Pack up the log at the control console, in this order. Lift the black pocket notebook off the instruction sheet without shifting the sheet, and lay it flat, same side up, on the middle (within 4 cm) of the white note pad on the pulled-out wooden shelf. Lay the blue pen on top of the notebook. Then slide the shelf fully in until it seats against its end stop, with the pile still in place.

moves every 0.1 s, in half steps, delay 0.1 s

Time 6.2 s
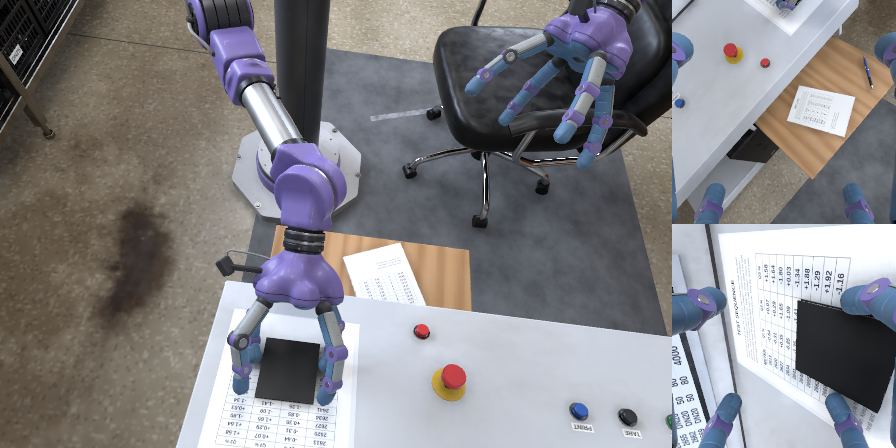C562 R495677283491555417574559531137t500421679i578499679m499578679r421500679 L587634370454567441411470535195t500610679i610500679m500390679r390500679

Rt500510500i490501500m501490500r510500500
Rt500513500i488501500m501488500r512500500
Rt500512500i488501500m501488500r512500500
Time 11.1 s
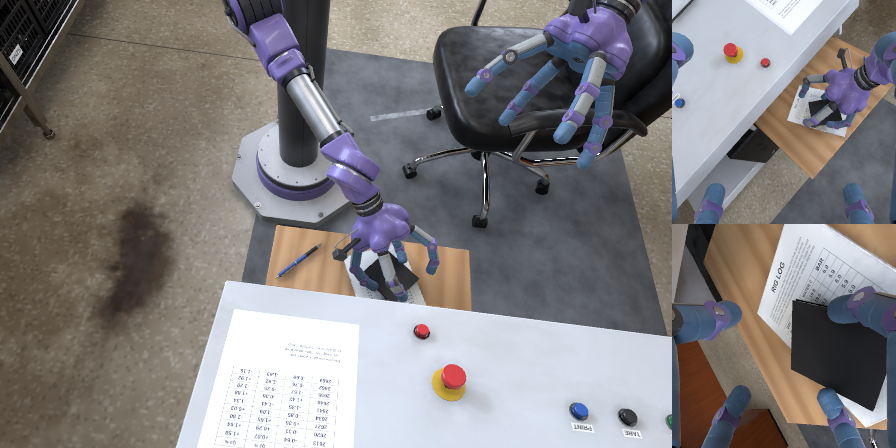C562 R554733345547573451515548587110t500437679i566498679m498566679r437500679 L587634370454567441411470535195t500610679i610500679m500390679r390500679

Ri473517493
R500500500501500502500m518473493
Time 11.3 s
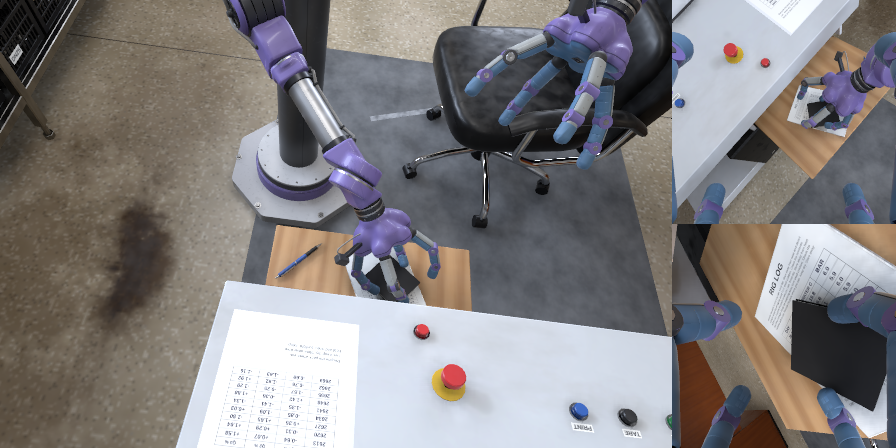C562 R555735344547573451515548587110t500437679i566498679m498566679r437500679 L587634370454567441411470535195t500610679i610500679m500390679r390500679

Ri472518493
Ri472518492m519472492
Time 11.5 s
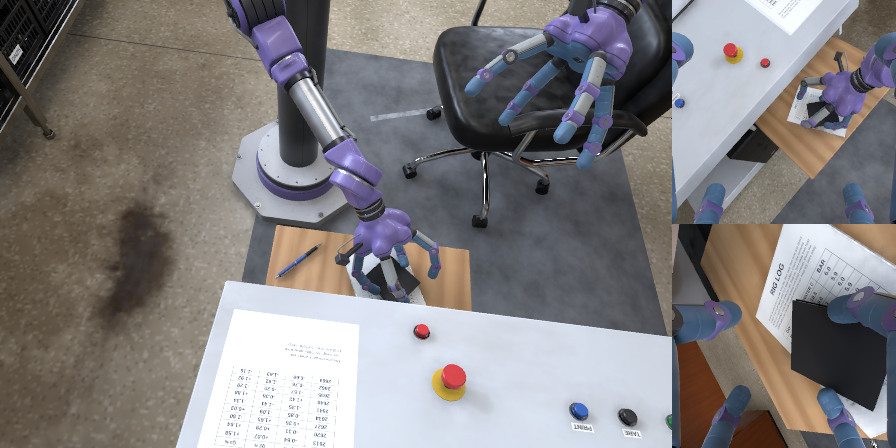C562 R555735344547574451515548587110t500437679i566498679m498566679r437500679 L587634370454567441411470535195t500610679i610500679m500390679r390500679

Ri471518492
Ri471519492m519471492
Rt500490500i481519494m520481494r490500500
Rt500478500i494520498m521495498r478500500
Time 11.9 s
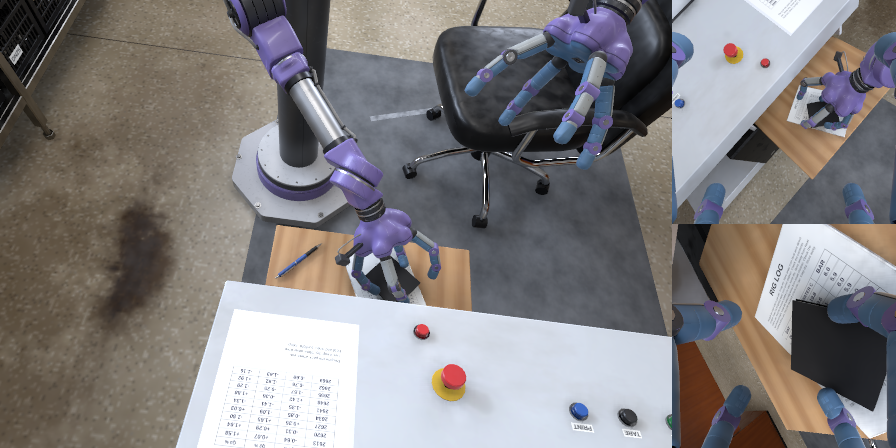C562 R555735344547574451515548587110t500437679i566498679m498566679r437500679 L587634370454567441411470535195t500610679i610500679m500390679r390500679

R500502500t500478500i500521499m521501499r478500500
Ri501518499m517501499
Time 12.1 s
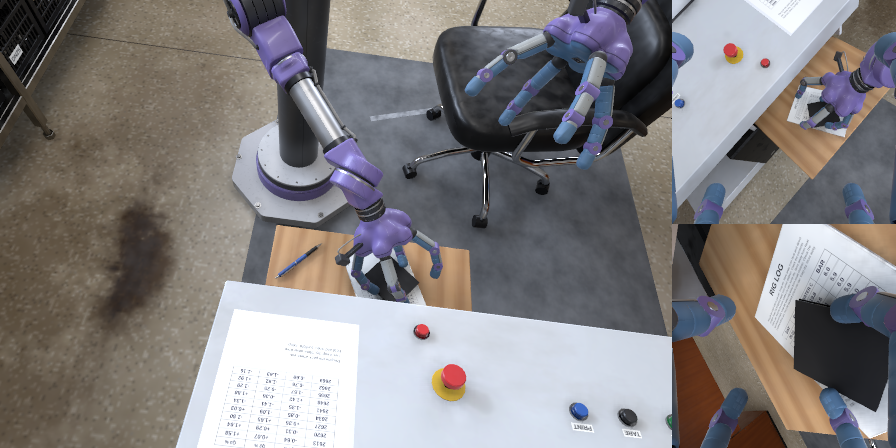C562 R555735344547574451515548587125t500425679i570501679m502570679r427500679 L587634370454567441411470535195t500610679i610500679m500390679r390500679

R497506504i501514499m515502499
Ri503513499m514503499
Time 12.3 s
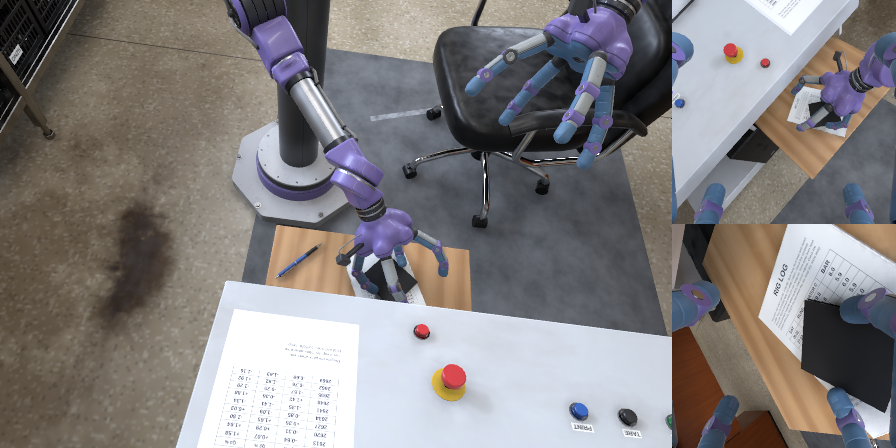C562 R556734343547574451515548586142t500413679i574506680m506574680r414500679 L587634370454567441411470535195t500610679i610500679m500390679r390500679

R496510506i504513498m513504498
Ri505510498m511506498
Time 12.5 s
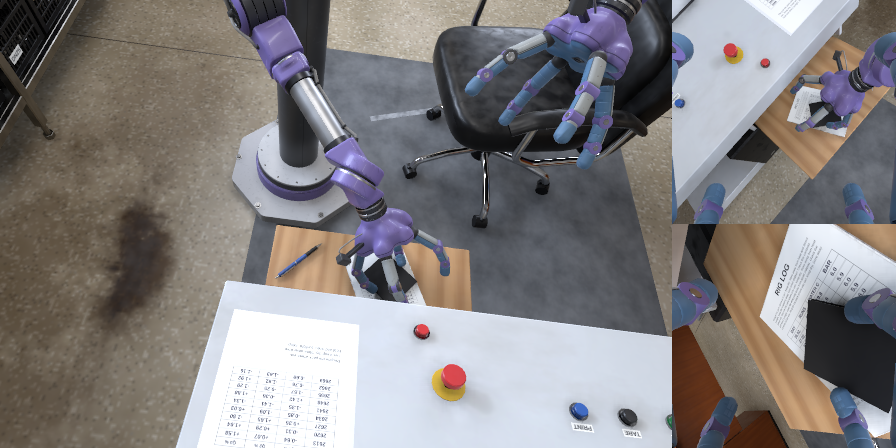C562 R556733343547574451515548587145t500412679i577509679m509577680r413500679 L587634370454567441411470535195t500610679i610500679m500390679r390500679

R496512506i506508499m508507499
R494510507i507506499m506508499
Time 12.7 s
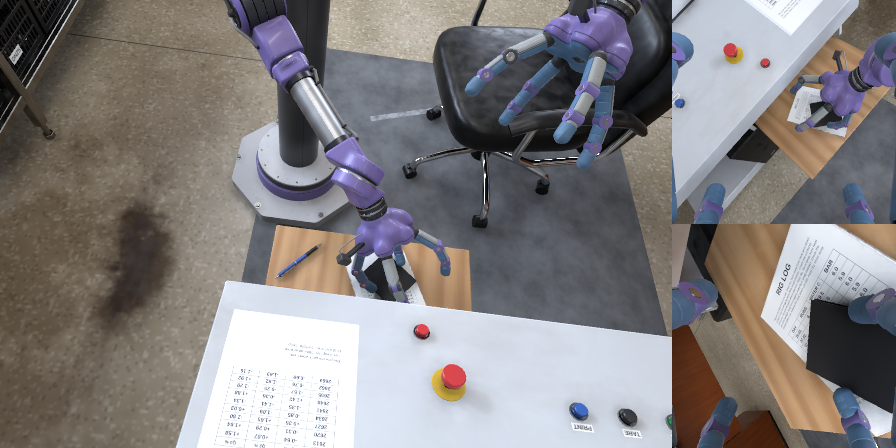C562 R556733343547574451515548587147t500412679i579511679m511579679r413500679 L587634370454567441411470535195t500610679i610500679m500390679r390500679

Ri508504499m504510499
R495510504i509502499m502511499
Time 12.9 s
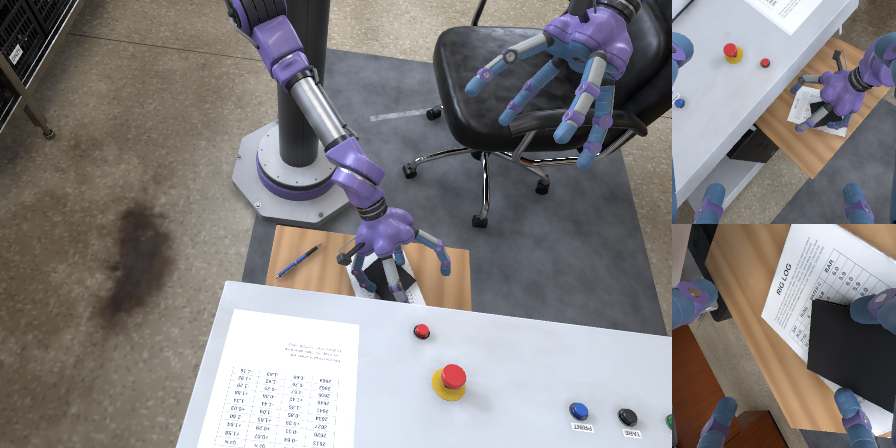C562 R556733343547574451515548587148t500412679i580512679m512580679r413500679 L587634370454567441411470535195t500610679i610500679m500390679r390500679

Ri510500499m500509499
R497508504i509498499m498508499
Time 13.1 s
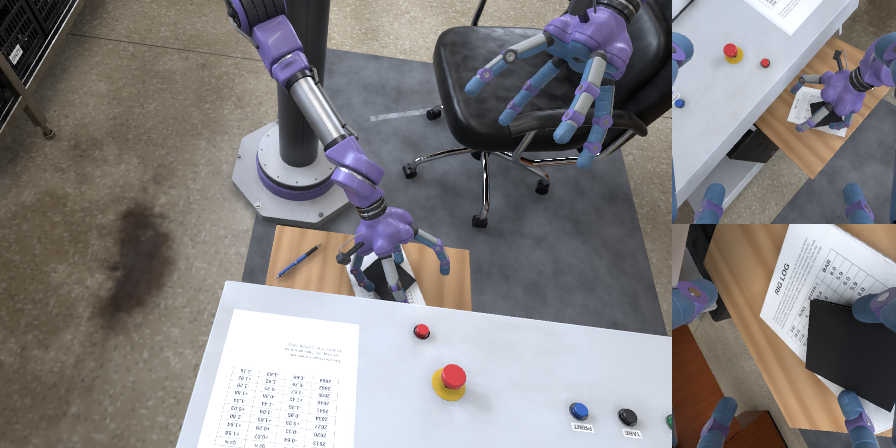C562 R556733343547574451515548587153t500412679i583512678m512584679r413500679 L587634370454567441411470535195t500610679i610500679m500390679r390500679

Ri507497500m497508499
Ri507496500m497508499
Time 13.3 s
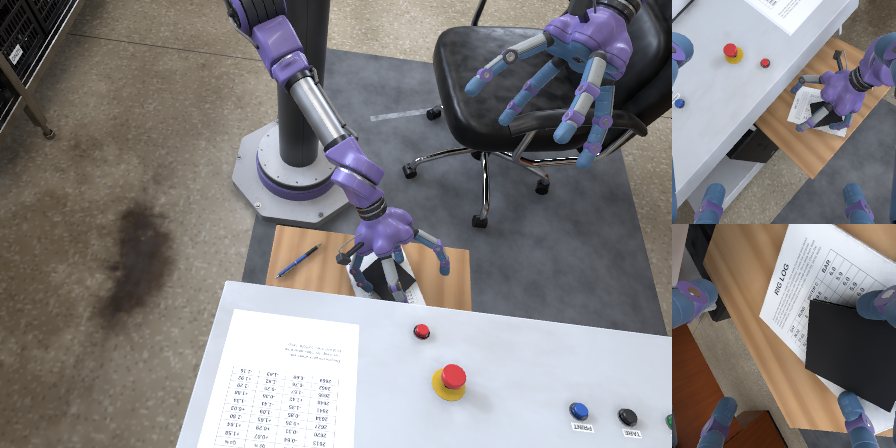C562 R556733343547574452515548587154t500412679i586511678m511586678r413500679 L587634370454567441411470535195t500610679i610500679m500390679r390500679

Ri506496500m496507500
R499502503t500511500i491493501m493491501r509500500
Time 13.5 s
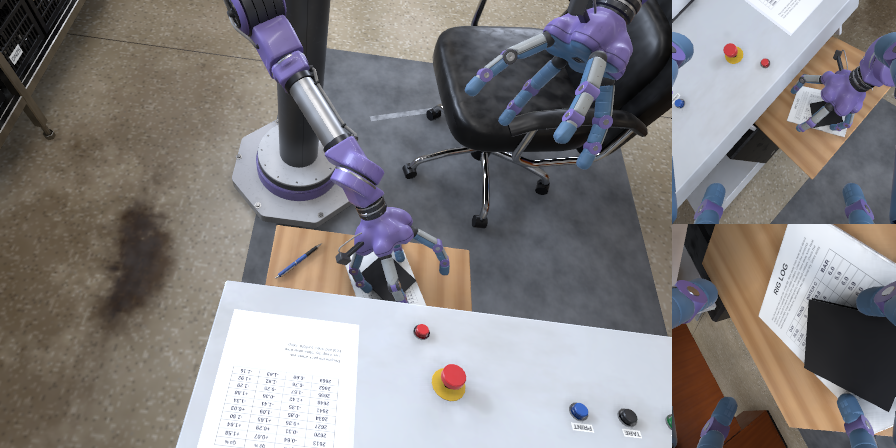C562 R555733343547574452515547587156t500412679i588508679m508588678r413500679 L587634370454567441411470535195t500610679i610500679m500390679r390500679

R497492504t500513500i489494500m493488501r511500500
R487478506i488496500m495488500r511500500
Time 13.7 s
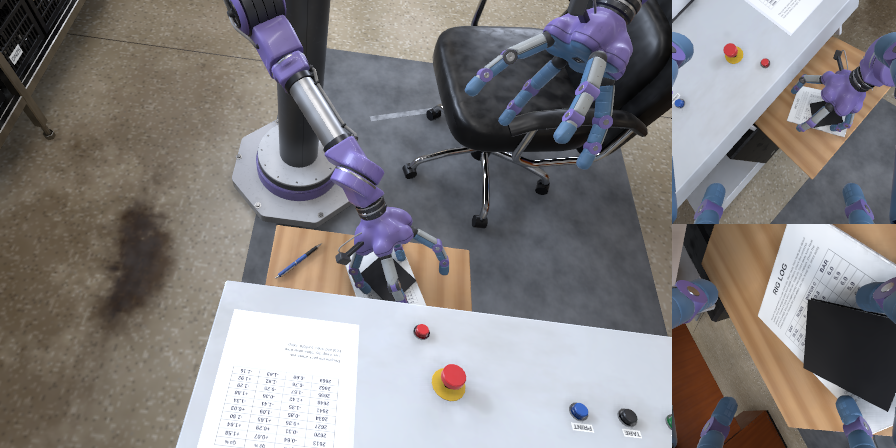C562 R555733344546574452514547587153t500415679i588504679m505588679r415500679 L587634370454567441411470535195t500610679i610500679m500390679r390500679

R465474510501502497500t500504500i489498500m498489500r512500500
R447480514504504498500t500502500i488499500m500488500r512500500
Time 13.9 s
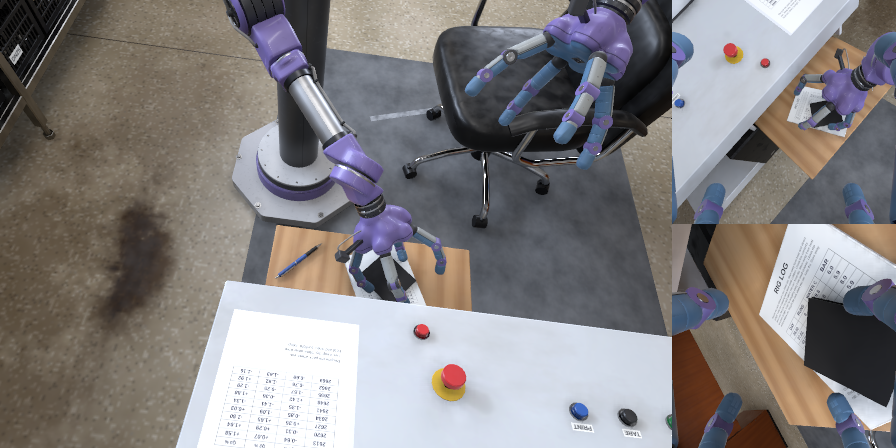C562 R554731344547574452515548587135t500424679i579501679m500578679r423500679 L587634370454567441411470535195t500610679i610500679m500390679r390500679

R443486511505510497500t500503500i488500500m500488500r512500500
R451492508505520497500t500506500i488500500m500488500r512500500
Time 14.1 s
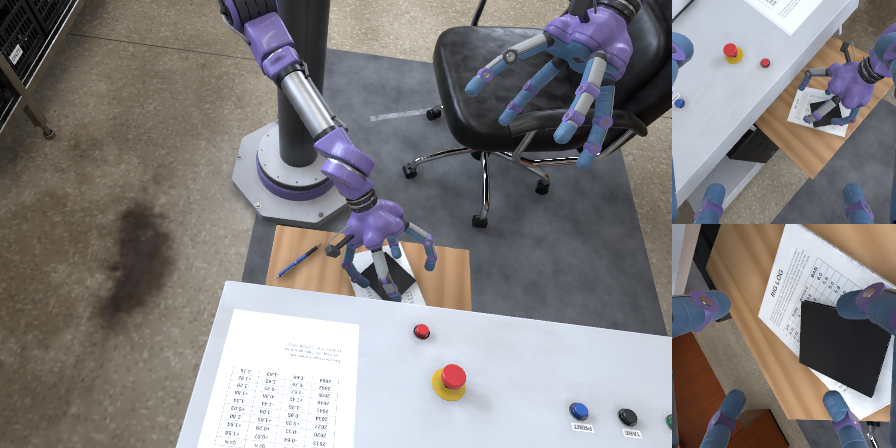C562 R549729346546574452516546587127t500425679i572500679m500572679r430500679 L587634370454567441411470535195t500610679i610500679m500390679r390500679

R461498505506528499500t500511500i488500500m500488500r512500500
R470502501506532499500t500512500i488500500m500488500r512500500
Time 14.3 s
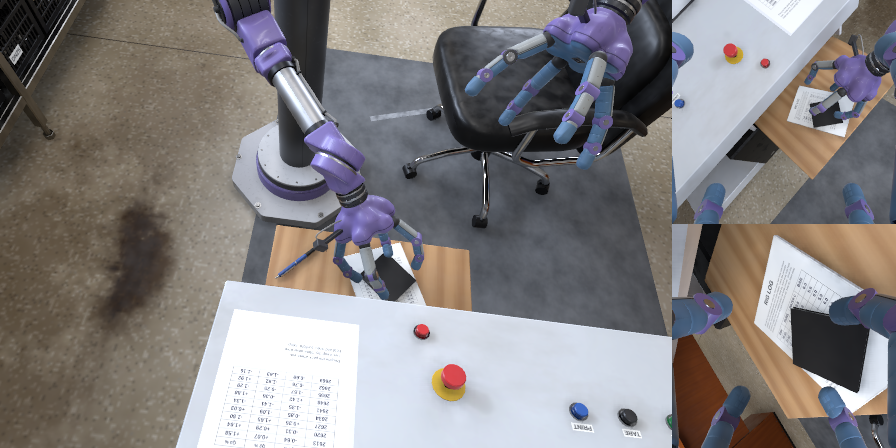C562 R543728347544575450522544587117t500428679i565500679m500564679r437500679 L587634370454567441411470535195t500610679i610500679m500390679r390500679

R475502499506534499500t500512500i488500500m500488500r512500500
R475504499506536499500t500512500i488500500m500488500r513500500
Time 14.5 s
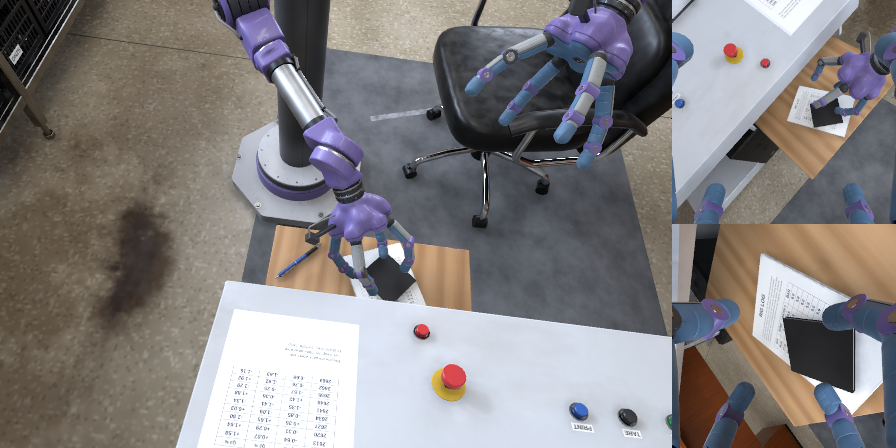C562 R540728347538576447533542585101t500436679i557500679m500557679r445500679 L587634370454567441411470535195t500610679i610500679m500390679r390500679

R475504499506536499500t500513500i488500500m500488500r513500500
R473508499506534499500t500513500i488500500m500487500r513500500
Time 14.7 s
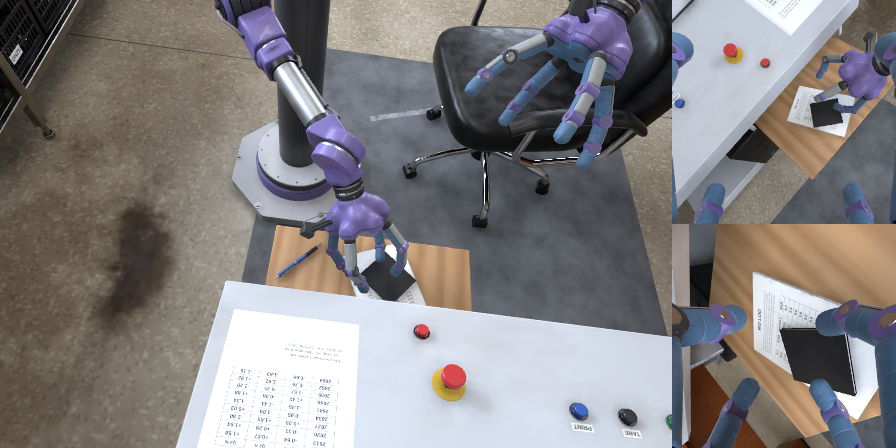C562 R537728347532577445544540581086t500444679i550500679m500550679r452500679 L587634370454567441411470535195t500610679i610500679m500390679r390500679

R472508498506534499500t500513500i487500500m500487500r513500500
R472508498509534500500t500513500i487500500m500487500r513500500
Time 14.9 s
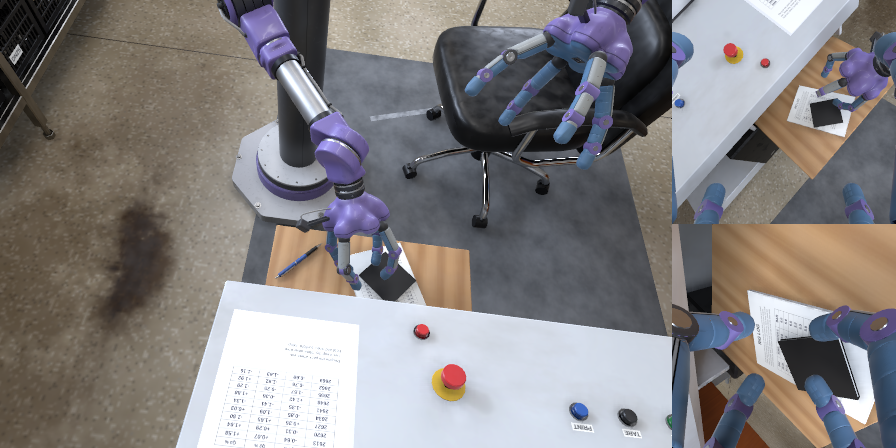C562 R534729346525578443554537576070t500453679i542500679m500542679r460500679 L587634370454567441411470535195t500610679i610500679m500390679r390500679

R474508497509534500500t500513500i487500500m500487500r506500500
R472508498507534501500t500513499i494500499m500494499r507500499
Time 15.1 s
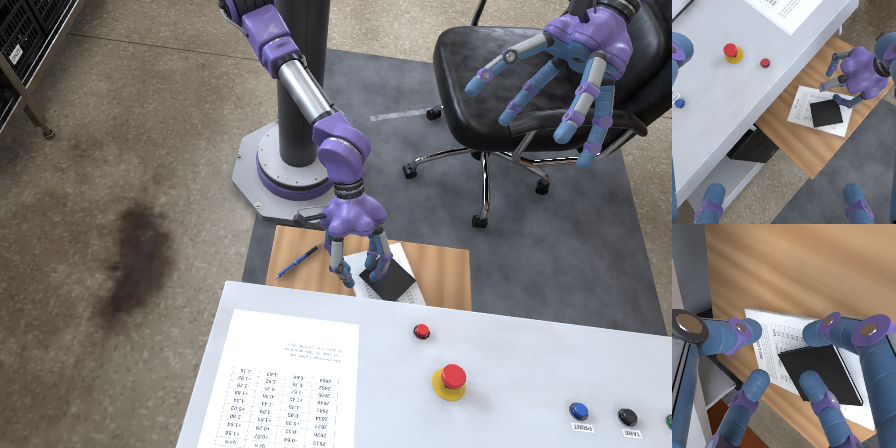C562 R530730346519580443563535569053t500461679i535500679m500534679r468500680 L587634370454567441411470535195t500610679i610500679m500390679r390500679

R473510499507532501500t500506499i494500499m500495499
R473508499507532501500t500503499i498500499m500498499r502500499
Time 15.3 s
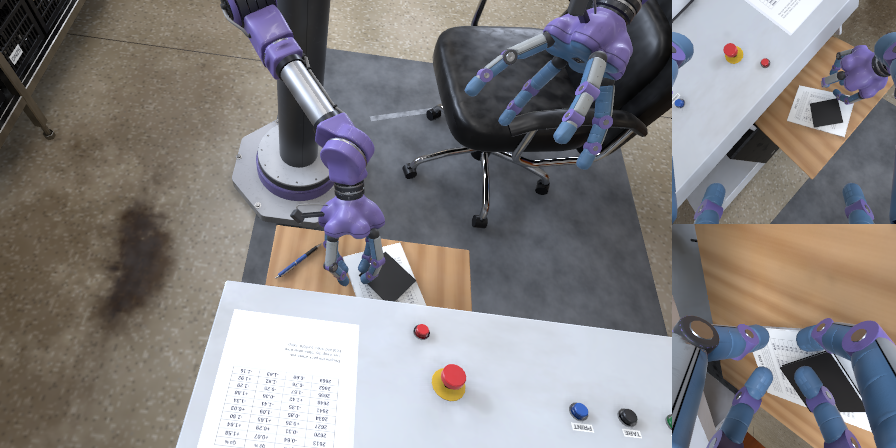C562 R527731346512581443571533562038t500470679i528500679m500528679r471500679 L587634370454567441411470535195t500610679i610500679m500390679r390500679

R473508499507532501500t500502499i494500498m500494498r505500498
R473506499507534501500t500501500i499500500m500499500r501500500
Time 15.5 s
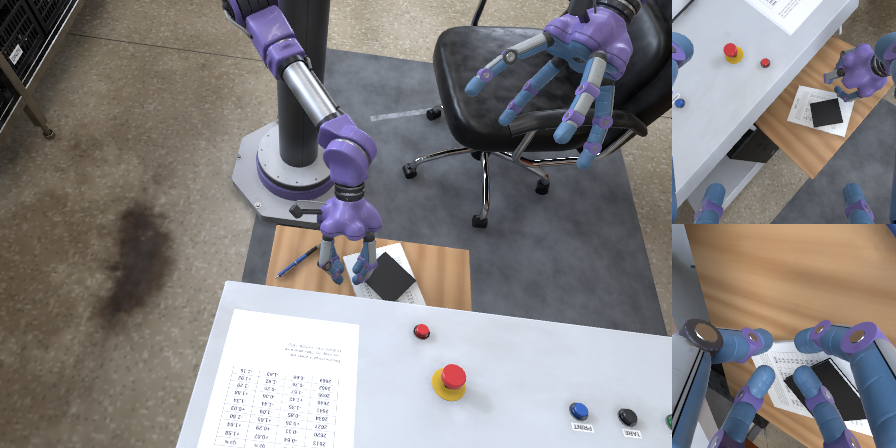C562 R524732346505583444578531554034t500472678i526500679m500526679r474500679 L587634370454567441411470535195t500610679i610500679m500390679r390500679

R475506499505534502500t500501500i497500499m500497499r503500499
R476508500506534504500t500505498i493500497m500493497r508500497
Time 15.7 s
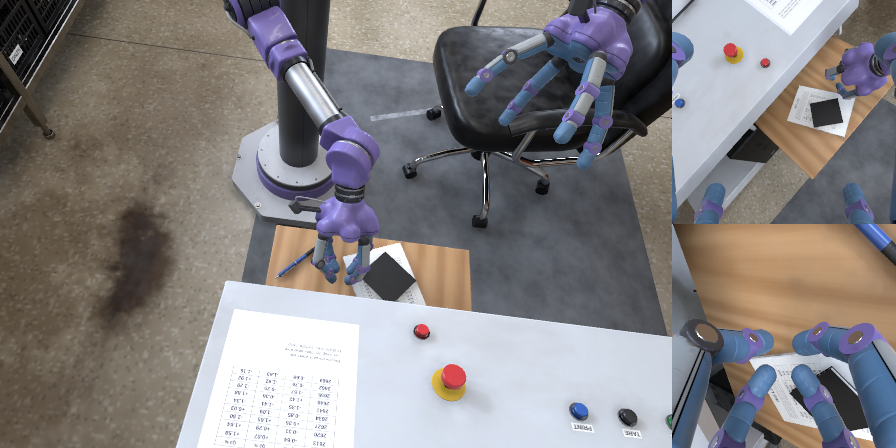C562 R521733346498584446584530545031t500473678i524500678m500524678r476500678 L587634370454567441411470535195t500610679i610500679m500390679r390500679

R477506502504532505500t500499500i501500500m500500501r500500501
R478506504505534506500t500502499i497500499m500497499r503500499
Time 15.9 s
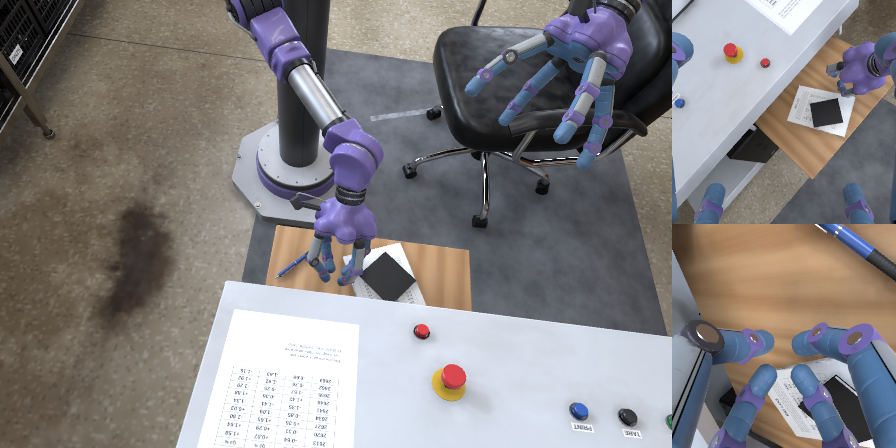C562 R518734346491585448589530534027t500475678i522500677m500522677r478500677 L587634370454567441411470535195t500610679i610500679m500390679r390500679

R480506505503534507500t500498501i503500501m500503501r497500501
R483504506502536508500t500502500i498500500m500498499r502500499
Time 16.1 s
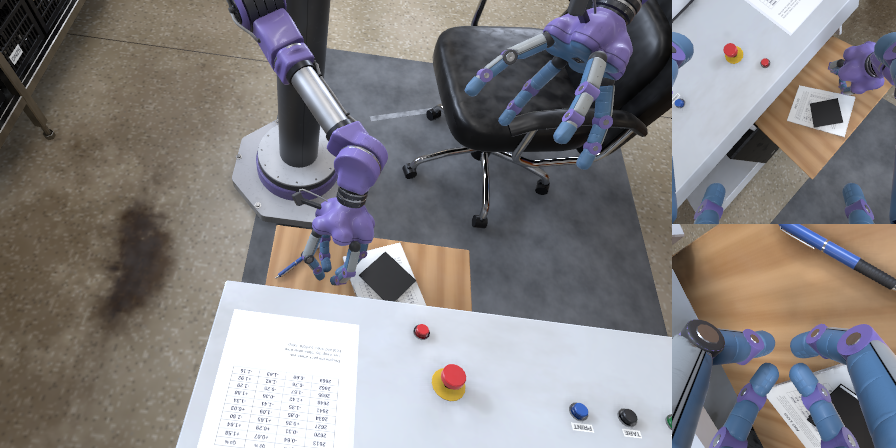C562 R515734347483586451592531524027t500475677i522500677m500521677r479500677 L587634370454567441411470535195t500610679i610500679m500390679r390500679

R482504509500536509500t500504498i494500497m500494497r506500497
R485502510499536512500i494500497m500494497r506500497
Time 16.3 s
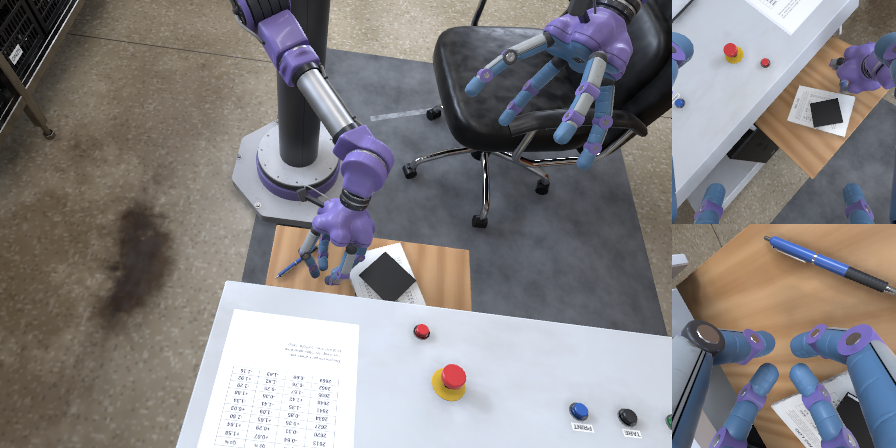C562 R513735347475586455593534512027t500475678i522500677m500521677r479500677 L587634370454567441411470535195t500610679i610500679m500390679r390500679

R485502511497536512500t500498502i506500503m500506503r494500503
R489500510496536511500i508500504r491500504
